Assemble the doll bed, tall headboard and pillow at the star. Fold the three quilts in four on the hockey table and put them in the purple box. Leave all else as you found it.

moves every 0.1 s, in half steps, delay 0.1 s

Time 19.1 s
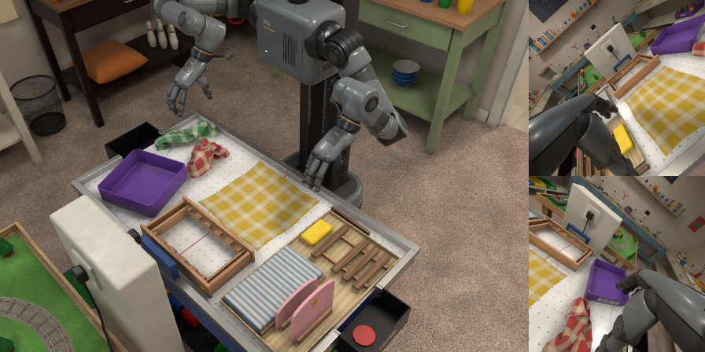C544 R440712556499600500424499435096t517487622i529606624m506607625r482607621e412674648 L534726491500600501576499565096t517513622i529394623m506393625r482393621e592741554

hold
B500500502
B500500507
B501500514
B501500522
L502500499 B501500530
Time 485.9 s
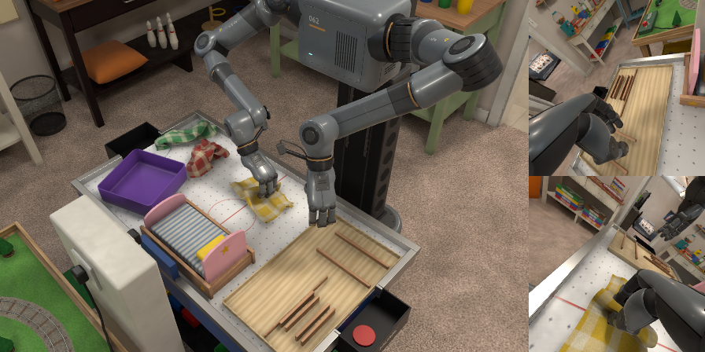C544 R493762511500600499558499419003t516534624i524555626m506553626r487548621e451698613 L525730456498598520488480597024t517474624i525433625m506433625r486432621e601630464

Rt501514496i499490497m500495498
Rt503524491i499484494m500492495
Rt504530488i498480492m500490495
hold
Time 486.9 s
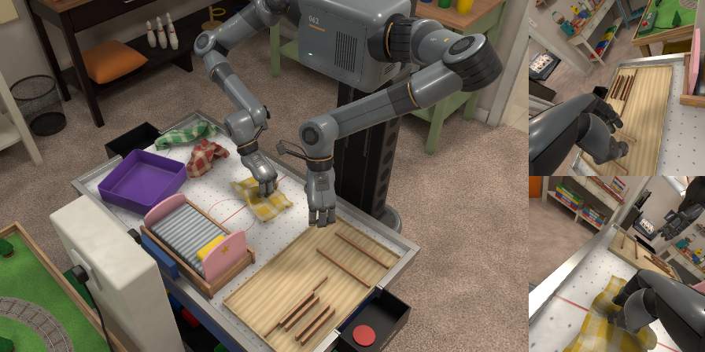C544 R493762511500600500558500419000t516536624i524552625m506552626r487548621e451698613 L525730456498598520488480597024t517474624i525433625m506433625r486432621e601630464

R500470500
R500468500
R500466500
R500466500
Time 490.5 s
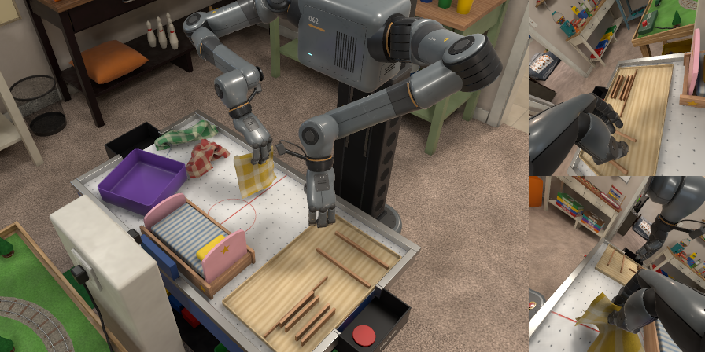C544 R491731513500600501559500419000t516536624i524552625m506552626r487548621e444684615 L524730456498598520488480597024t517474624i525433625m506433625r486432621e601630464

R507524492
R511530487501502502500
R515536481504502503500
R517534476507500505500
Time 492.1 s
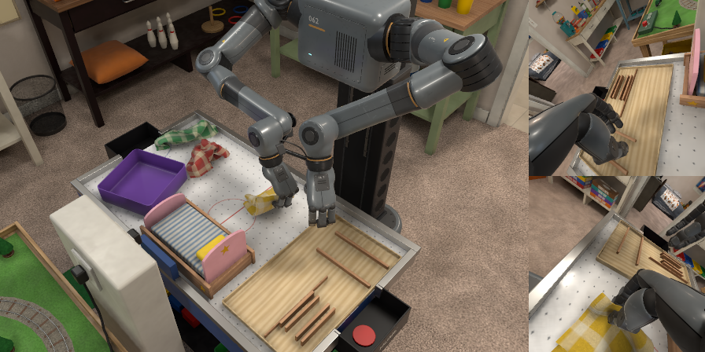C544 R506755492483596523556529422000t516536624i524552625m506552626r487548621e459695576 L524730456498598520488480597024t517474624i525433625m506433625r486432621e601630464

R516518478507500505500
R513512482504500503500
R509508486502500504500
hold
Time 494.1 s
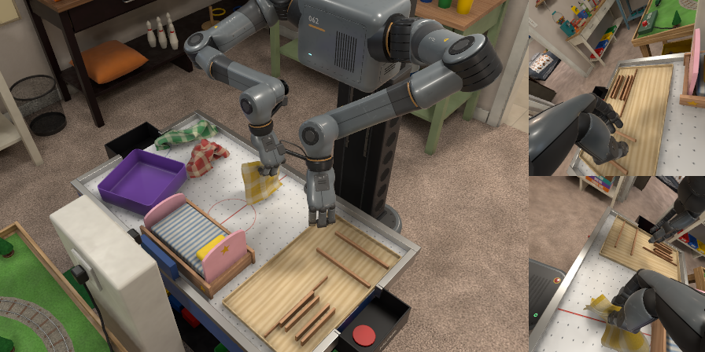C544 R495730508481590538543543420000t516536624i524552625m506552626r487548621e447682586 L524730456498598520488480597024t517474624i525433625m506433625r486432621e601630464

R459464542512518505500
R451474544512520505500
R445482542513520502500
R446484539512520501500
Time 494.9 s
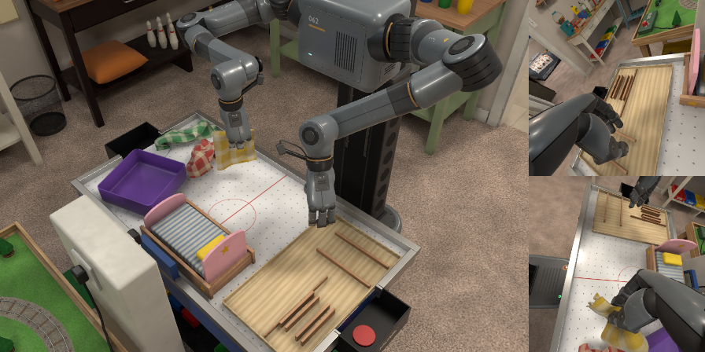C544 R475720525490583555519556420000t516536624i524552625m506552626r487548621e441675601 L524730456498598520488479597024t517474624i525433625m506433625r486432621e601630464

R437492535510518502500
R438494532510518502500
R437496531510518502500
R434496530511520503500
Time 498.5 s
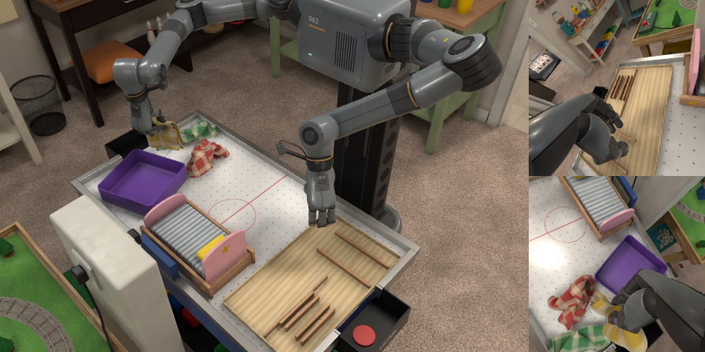C544 R415722543530573562469568434000t515536624i524552625m506552626r487548621e440667614 L524730456498598520488480597024t517474624i525433625m506433625r486432621e601630464

R502536495498500501500
R498534488496500502500
R494528480495500503500
R491522473
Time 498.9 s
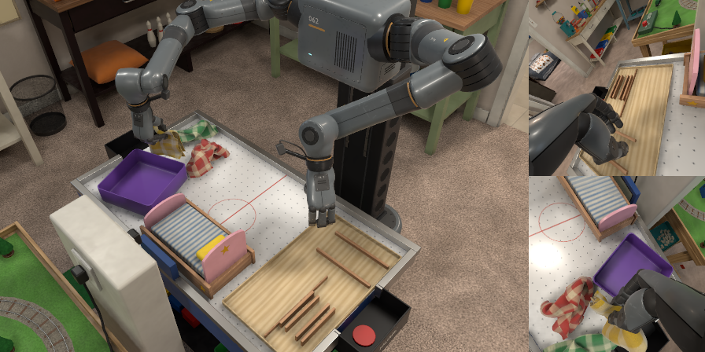C544 R415729541529574560468567433000t515536624i524552625m506552626r487548621e440671613 L524730456498598520488480597024t517474624i525433625m506433625r486432621e601630464

R486516469496500502500
R482512466495500503500
R483512468495500503500
R484514470493500504500
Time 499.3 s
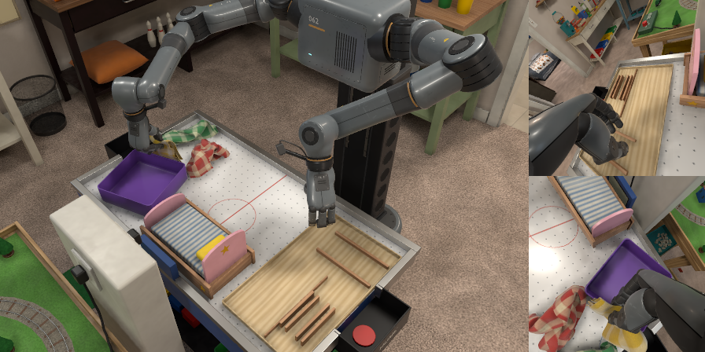C544 R412733534528576558468565431000t515536624i524552625m506552626r487548621e441673607 L524730456498598520488480597024t517474624i525433625m506433625r486432621e601630464

R484518470491500505500
R488522472491500505500
R489524474489500506500
R488528477488500506500
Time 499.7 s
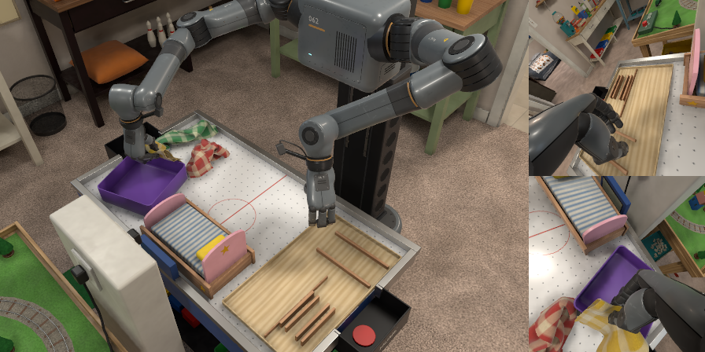C544 R409737528526580553466559427000t515536624i524552625m506552626r487548621e442675601 L524730456498598520488480597024t517474624i525433625m506433625r486432621e601630464

R489530479488500506500
R489530479488500506500
R491528478488500506500
R491528478488500506500
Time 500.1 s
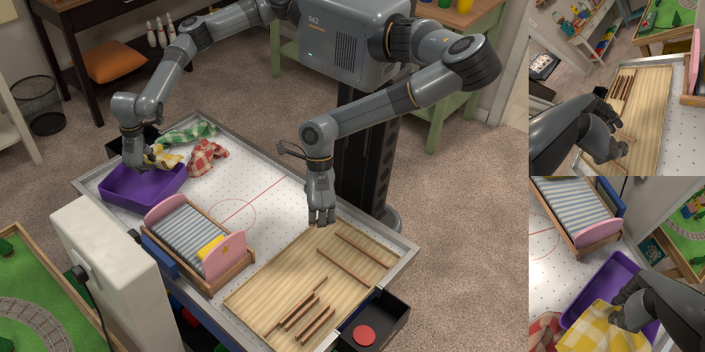C544 R406744522522586546464551422000t515536624i524552625m506552626r487548621e443678600 L524730456498598520488480597024t517474624i525433625m506433625r486432621e601630464

R491528478488500506500e503508496
R489528479486500507500
R487526480484502508500
R489530479484500508500
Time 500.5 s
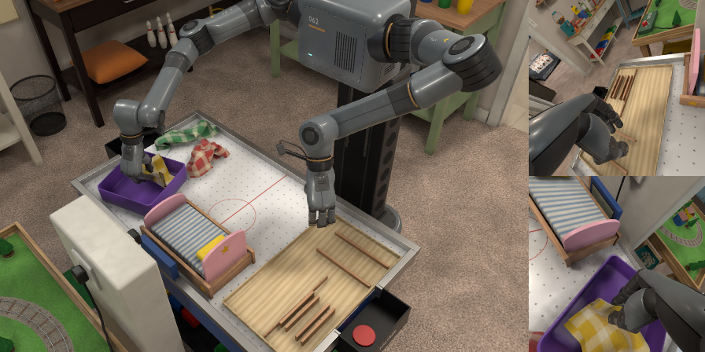C544 R404751517518592536461540417000t515536624i524552625m506552626r487548621e444682599 L524730456498598520488480597024t517474624i525433625m506433625r486432621e601630464

R491528478484500508500
R492524480486500507500
R493520483489500506500
R494514489491500505500
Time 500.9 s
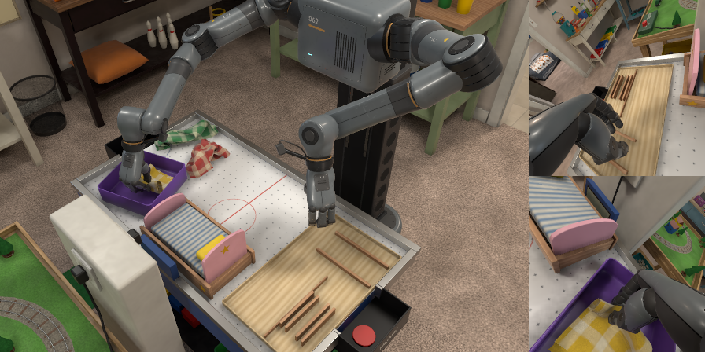C544 R402756512513595527459530414000t515536624i524552625m506552626r487548621e445685599 L524730456498598520488480597024t517474624i525433625m506433625r486432621e601630464

R496510493493500504500
R498506496
hold
hold
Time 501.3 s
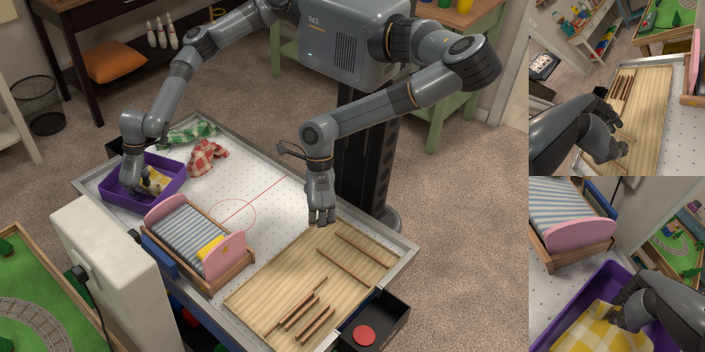C544 R401758511511596524459526413000t515536624i524552625m506552626r487548621e446686599 L524730456498598520488480597024t517474624i525433625m506433625r486432621e601630464

hold
Rt504526489i499485493m500491495r500501500
Rt503514494i500495497m500499497r499507500
Rt502500498i501508500m500508499r499509500
Rt502494500i501511500m500511499r499513500
Rt501492501i501511500r499510500
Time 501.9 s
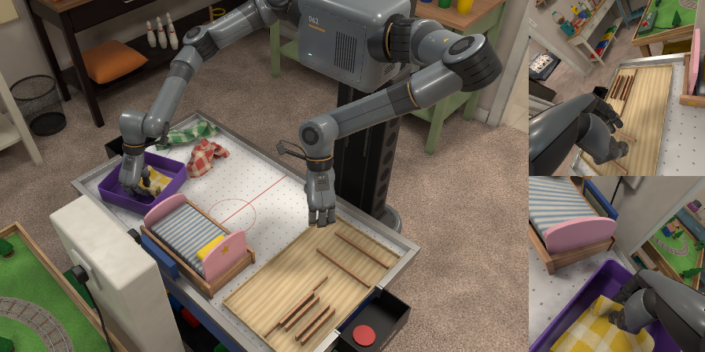C544 R401758511511596524459526413003t516537622i524556625m506557625r487555621e446686599 L524730456498598520488480597024t517474624i525433625m506433625r486432621e601630464

Ri501506499
Rt500497500i500501499m500501500
hold
hold
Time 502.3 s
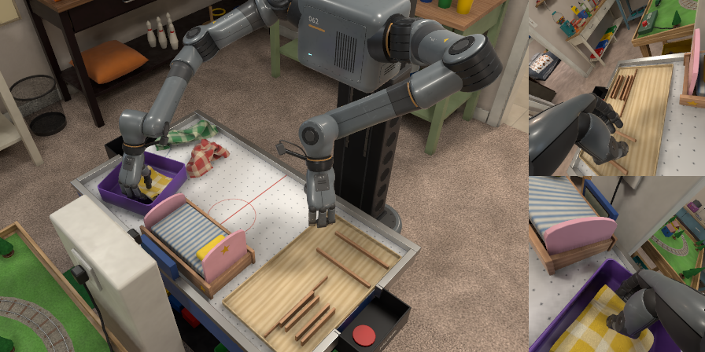C544 R401758511511596524459526413017t517530623i525563624m506563625r486563621e446686599 L524730456498598520488480597024t517474624i525433625m506433625r486432621e601630464

hold
R499498498496500502500t500501500
R499498498491500505500
R499498498486500507500
R496498497480502508500
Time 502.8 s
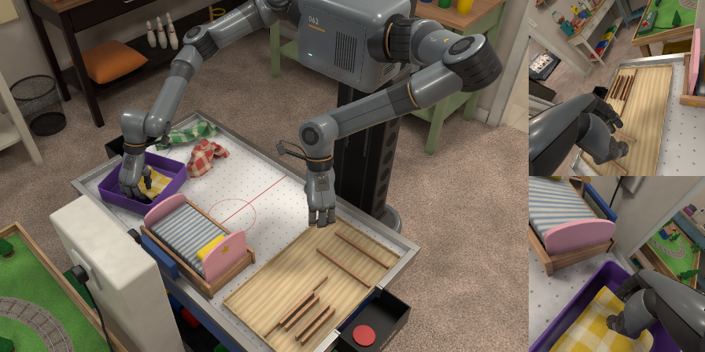C544 R401757510509598520458522412016t517531623i525563624m506563625r486563621e445686600 L524730456498598520488480597024t517474624i525433625m506433625r486432621e601630464

R495498496474502511500
R495498494472500515500
R495494491470500516500
R495492491470500516500
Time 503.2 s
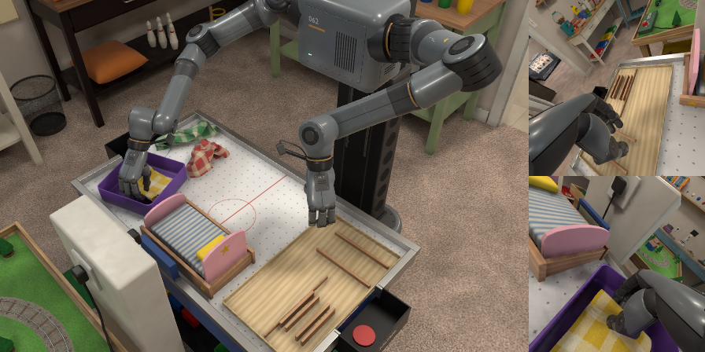C544 R399757508500600501457501410016t517531623i525563624m506563625r486563621e446689609 L524730456498598520488480597024t517474624i525433625m506433625r486432621e601630464

R494490489469500514500
R496484488469500514500
R498472492477500512500
R499462498484500508500
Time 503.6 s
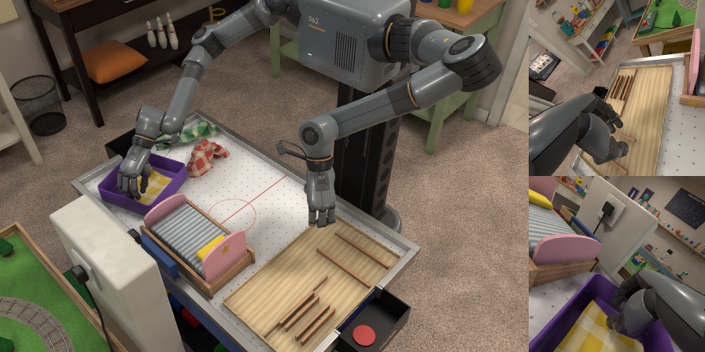C544 R398754505490597479458476412016t517531623i525563624m506563625r486563621e449695616 L524730456498598520488480597024t517474624i525433625m506433625r486432621e601630464

R501452502
R503448505
R506444511e487466523
R512448514504500498500
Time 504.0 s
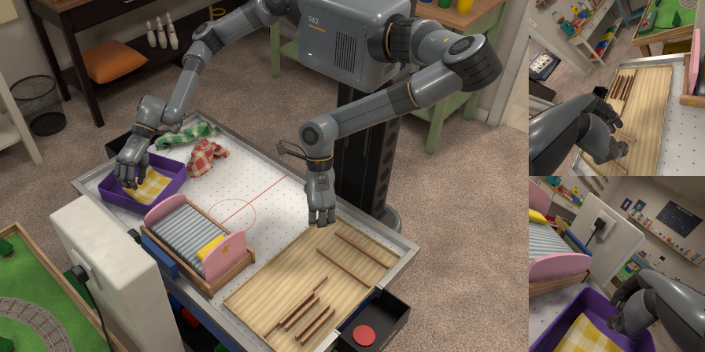C544 R398743506487596474459471414016t517531623i525563624m506563625r486563621e450694621 L524730456498598520488480597024t517474624i525433625m506433625r486432621e601630464

R517452520505500497500
R523458526505500497500
R528462533505500497500
R532468535505500497500
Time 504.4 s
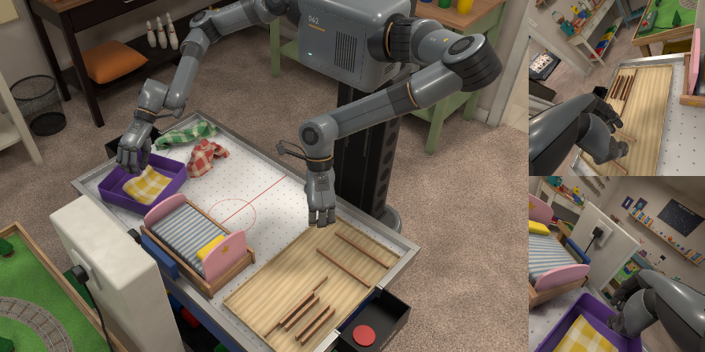C544 R403733511488597477458474413016t517531623i525563624m506563625r486563621e448687627 L524730456498598520488479597024t517474624i525433625m506433625r486432621e600630464

R535474536
R535478536503500496500
R536482538504500495500
R536484540
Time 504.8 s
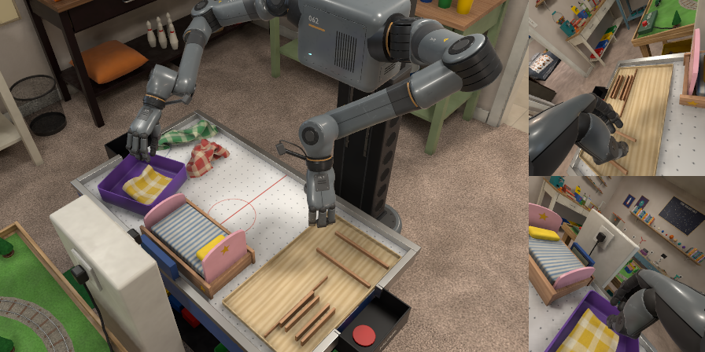C544 R410728519490597479458477412016t517531623i525563624m506563625r486563621e449681636 L524730456498598520488479597024t517474624i525433625m506433625r486432621e600630464

R534490534504500498500
R526492529
R520496521
R515498515502498499500
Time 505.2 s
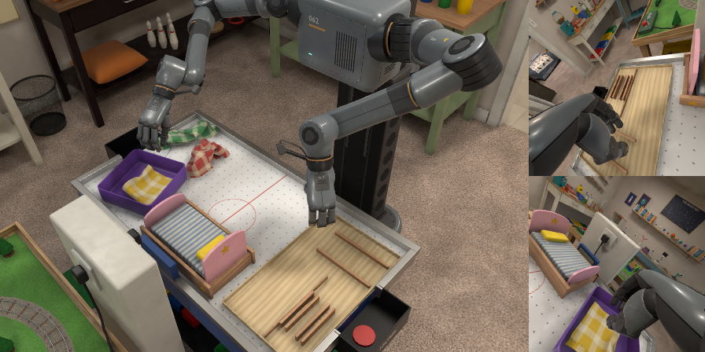C544 R416725526491598481457479412016t517531623i525563624m506563625r486563621e451676644 L524730456498598520488480597024t517474624i525433625m506433625r486432621e600630464

hold
R503500501502500499500
hold
R500500500
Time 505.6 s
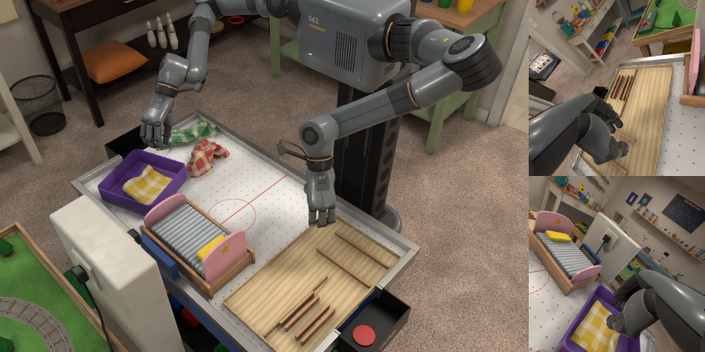C544 R418725527491598482458480412016t517531623i525563624m506563625r486563621e451674646 L524730456498598520488480597024t517474624i525433625m506433625r486432621e600630464

hold
hold
R502500504500496500500t500493500i501506500m500506500r499506500
R505500506500490500500t500491500i501508500m500508500r499508500
R509500509501484502500
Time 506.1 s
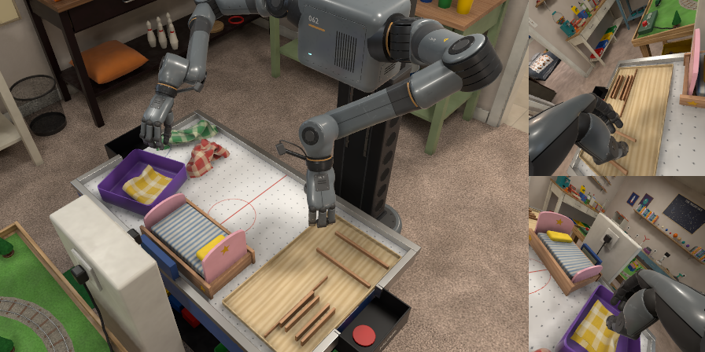C544 R418725528492598482460480411022t517528623i525566624m506566625r486566621e451674646 L524730456498598520488480597024t517474624i525433625m506433625r486432621e601630464

R511500512503480501500
R513500516504474500500t500499500
R515500515504470500500
R515502517504468500500
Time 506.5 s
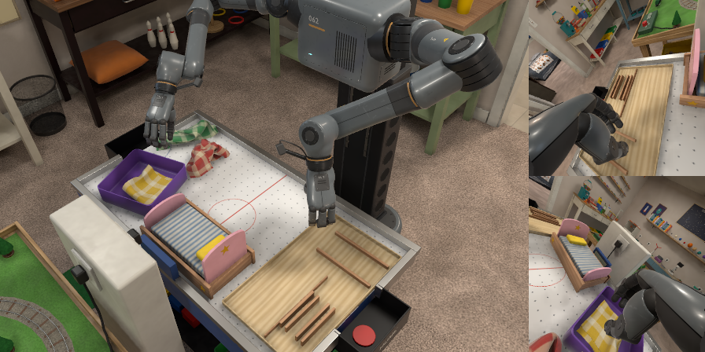C544 R421726531494598483475482405032t517522623i526571624m506571625r485571621e451667647 L524730456498598520488480597024t517474624i525433625m506433625r486432621e600630464

R515502517503468501500
R515504515503468501500
R515506515504466500500
R513506516504466500500
